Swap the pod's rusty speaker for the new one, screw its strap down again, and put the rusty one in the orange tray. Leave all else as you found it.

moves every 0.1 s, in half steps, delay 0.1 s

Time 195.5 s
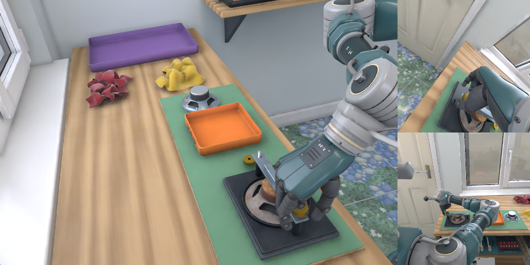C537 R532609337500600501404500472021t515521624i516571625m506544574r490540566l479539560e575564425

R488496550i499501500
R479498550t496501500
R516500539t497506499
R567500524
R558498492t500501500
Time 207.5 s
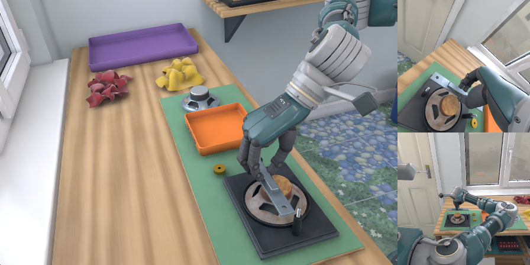C537 R521604359494600498404493472009t515535624i523559625m506559625r490541558l479540553e581561444

R428550479r500501499l500501499
R431552480
R439552482
R449548486r500501499l500501499e491514458
R464542488e494514463
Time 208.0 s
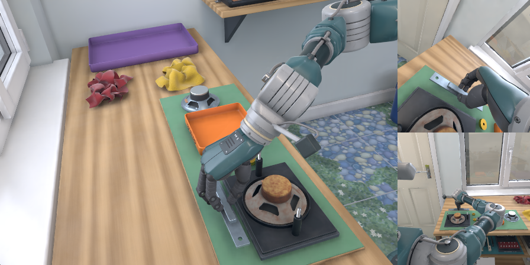C537 R502618355494600498404494472009t515535624i523559625m506559625r490542557l479541551e577568431

R477534493
R491530495
R499520498
hold
hold
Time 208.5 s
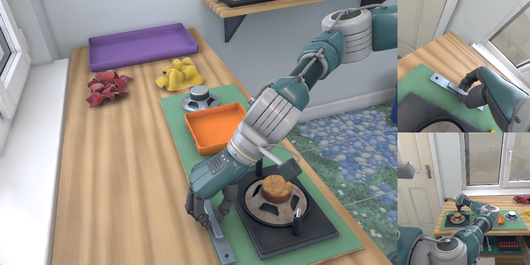C537 R498626353493600498404493472009t515535624i523559625m506559625r490542556l478542551e577571426

Rt501512496i499494498m500495497
R502498499t500504499i500498499m500498499
R502496499t500499500i500501500m500501500
R502492499t500499500i500501500m500501500
R504478498t500498500i500502500m500502500
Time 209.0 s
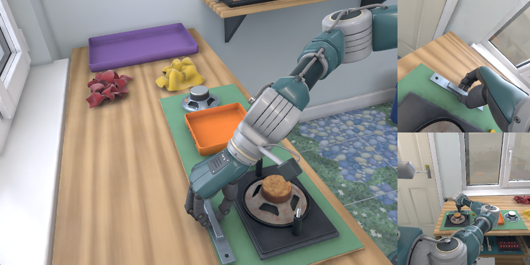C537 R498625353493600498404493472012t515533625i523560625m506560625r490542556l478542551e577571426

R504460500t500498500i500503500m500502500
R512442501502500499500t500494500i500506500m500506500r500499501l500499501
R524434504501500497500t500489500i500511501m500511501r500497503
R547436511500500496500t500485500i500515501m500516501r500498506l500499504e502466532
R568448517502500495500t500482500i500518500m500518500l500499503
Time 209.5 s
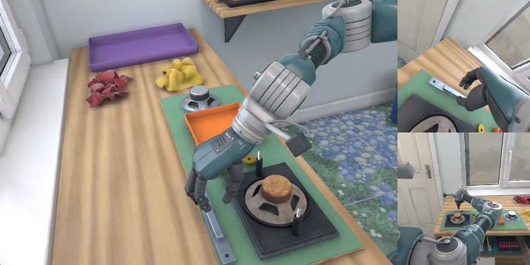C537 R501613354494600498404494472028t515525625i523569626m506569625r490540558l478541552e576566428

R583464521502500495500t500482500i500517500m500517500l501499506
R587480521502500495500r500500502
R580494520r500500502l501499504
R569500516503500496500r500500502l500500502
R556504511502500495500r500500502e512498525
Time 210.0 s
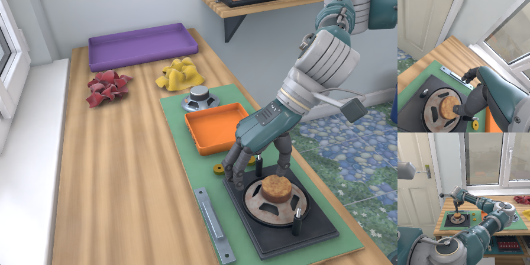C537 R522606360498600499404497473068t515505625i523588626m506588625r490540563l479539558e580562441

R544504508r500500502l500500501e509496520
R526504503
R510502502
hold
hold
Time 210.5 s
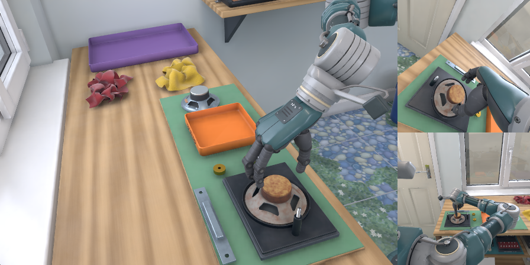C537 R529607361500600500404500473069t514505625i523588626m506588625r490540566l479539560e582562446

R499518498
R499536498
R499540498
R501528497
R504514498
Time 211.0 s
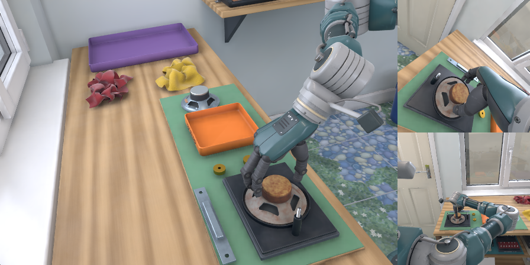C537 R528614361500600500404500473069t514505625i523588626m506588625r490540566l479539560e583565446

R502504499
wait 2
Rt501502500m500497500
Rt501504500i500497500m500495500
Rm500495500
Rt500504500m500495500
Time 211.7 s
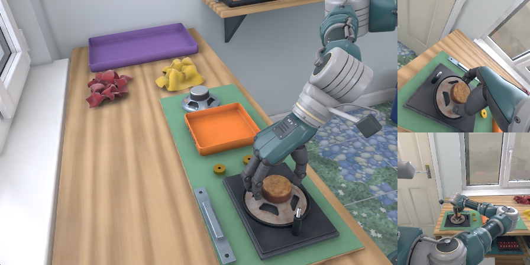C537 R529615361500600500404500473066t515506625i523588626m506586625r490540566l479539560e583566445

Rt500504500i500497500m500495500
Rt500504500i500497500m500495500
Rt500504500m500495500
Rt500504500i500496500m500495500
Rt500499500i500496500m500499500
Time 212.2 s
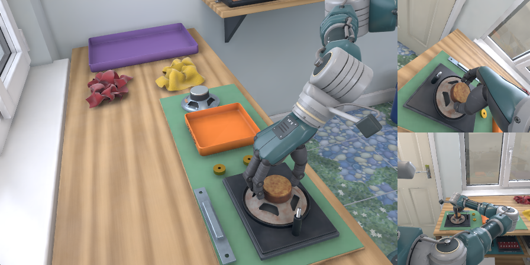C537 R529615361500600500404500472054t515512625i523583626m506579626r490540566l479539560e583566445

Ri500496500
Ri500495500
Ri500495500
Ri500494500
Rt500506500i500497499m500496499
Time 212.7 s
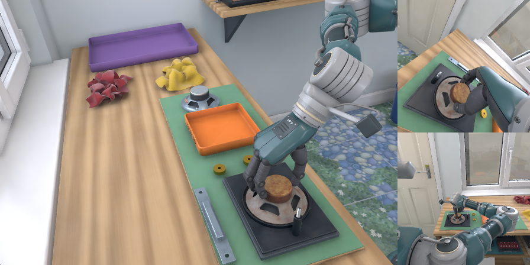C537 R528615361500600500404500473052t515510625i523577626m506578626r490540566l479539560e583566445

Rt501518498i500493498m500491498r500501498l500500498
Rt502529495i499488497m500487496r500500497l501500497
R504496498t502530494i499486497m500487496
R502478499t502531493i498484497m499485496r500500497l501501497
R502456499r500500497
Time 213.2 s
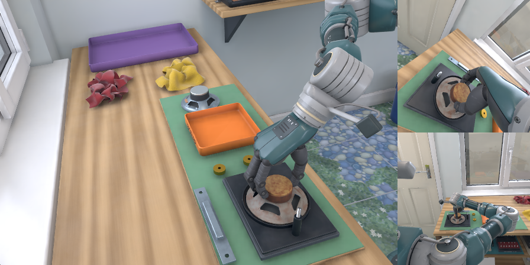C537 R529615361500600500404500473048t515513624i524576625m507576625r490540563l479539557e583566445

R501428502l500500498
R500412509r500500497l500500498e497458504
R491400524e503448516
R487400539r500501497l500501498
R482408559
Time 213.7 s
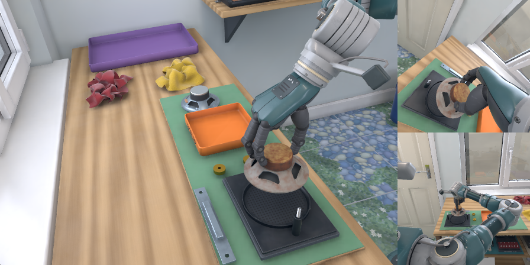C537 R527595365500600500404500473047t516514624i523576625m506576625r491540559l479540554e583557447

R475418574
R470438587r499501499l500501498
R466454593
R465472598e531492543
R464488601t501530494r500501499e533494542
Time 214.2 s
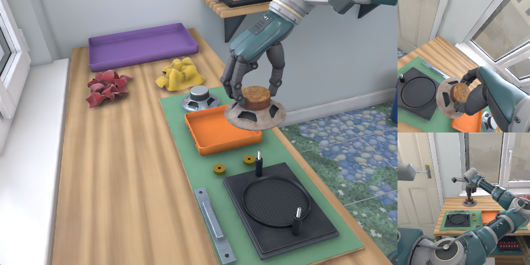C537 R520578387500600499404500473047t516514624i523576625m506576625r490542557l478541551e589551458

R464506603
R465522600
R466538593
R469554585503500501500
R476570571
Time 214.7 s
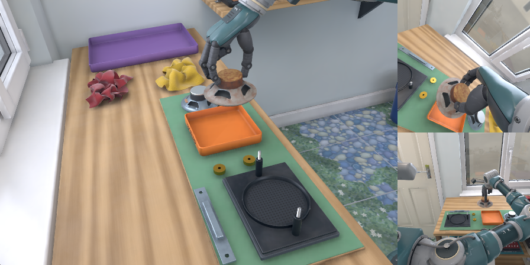C537 R510584413500600500404500473047t515513625i523575625m506576625r490542556l478541551e597553467

R482580555
R488578536e514520511
R495570522500500500500
R500556509
R501544502
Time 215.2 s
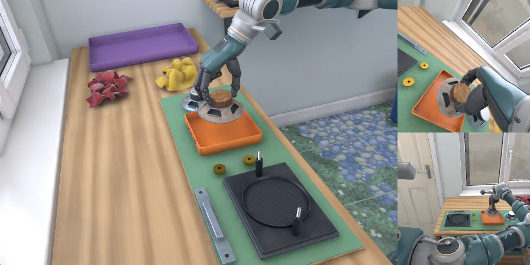C537 R506604425500600500404500472047t515513625i523575625m506576625r490542556l478541551e601559471

R502522499
hold
hold
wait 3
R501494497
hold
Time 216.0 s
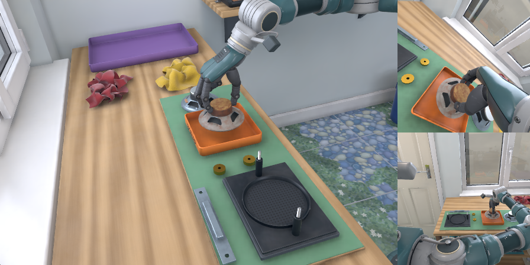C537 R506608426500600500404500472047t515513625i523575625m506576625r490542556l478541551e602561471

hold
hold
R506514499
R509530500
R509538500
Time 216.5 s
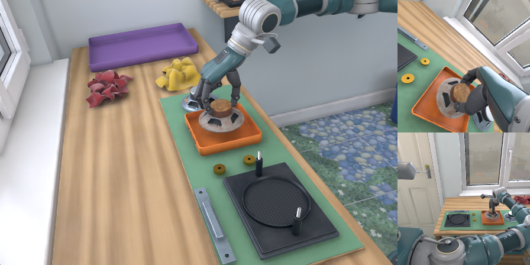C537 R506610425500600500404500472047t515513625i523575625m506576625r490542556l478541551e602561471

R504534500
R504526498
R504518498
R503506496
hold
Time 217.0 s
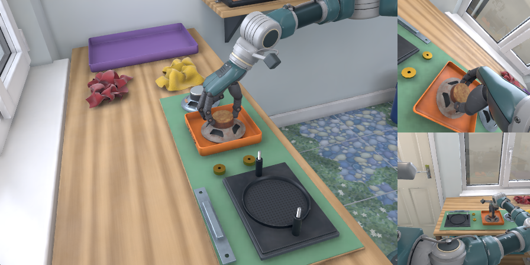C537 R507618426500600500404500472047t515513625i523575625m506576625r490542556l478541551e603564471

R502502499
hold
R502502499t502523496i499489498m501489497r500501500
Rt501508499i500496499m500496499r500501500
Rt500499500i500501500m500501500r500499500
R502500499t500499500r500499500
R504496498t500499500i500502500m500502500
R504482498t500499500i500503500m500503500
R501468502t500496500i500507500m500506500r500500501l500499501
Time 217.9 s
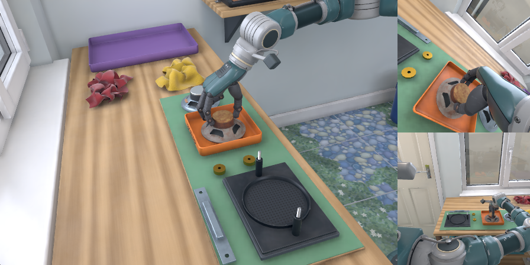C537 R507618426500600500404500472052t515510624i523577625m506578625r490542556l478541551e602564471

R495468513t500492500i500511500m500511500r500498503l501497503
R491476528t500495500i500509500m500509500r500499506l500498505
R483484548
R476488562t500501500r500500503l500500503
R471494575r500500502l500501503e496492497
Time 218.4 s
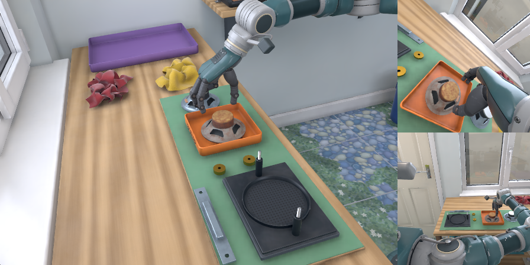C537 R504612434500600500404500472069t515504625i523588625m506588625r490541562l478539556e603563472

R469496581r500500502e489496492
R468494582l501500502e487504486
R471498575r500500502e483506482
R476498567r500500502l500500501e480504481
R480496556l500500501e476500478
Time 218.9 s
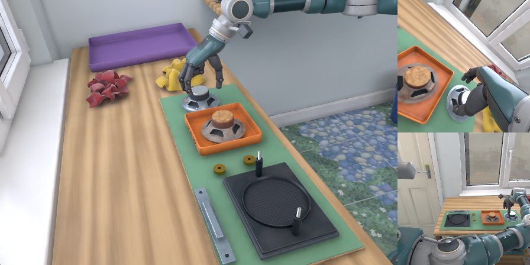C537 R495611455500600500404500472068t515505625i523588625m506589625r490540564l479539559e600562470

R486498544500500500500
R488498532
R495500518
hold
hold
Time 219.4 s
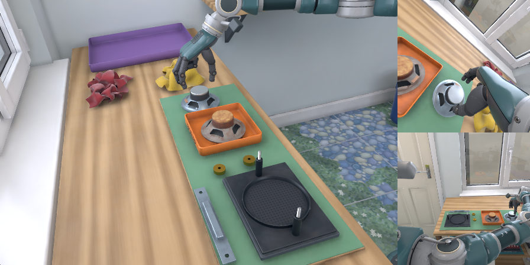C537 R492611464500600500404500472068t515505625i523588625m506589625r490541566l479539559e596562465

hold
R505518496
R506536495
R505538496
R503528496
R503514496
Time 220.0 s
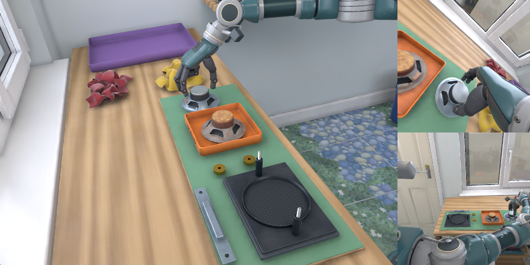C537 R492618464500600500404500472068t515505625i523588625m506589625r490541566l479539559e596565465

hold
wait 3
R504498498t500502500i500497500m500497500
Rt500504500i500495500m500495500
Ri500495500
R504498498t500504500i500495500m500495500
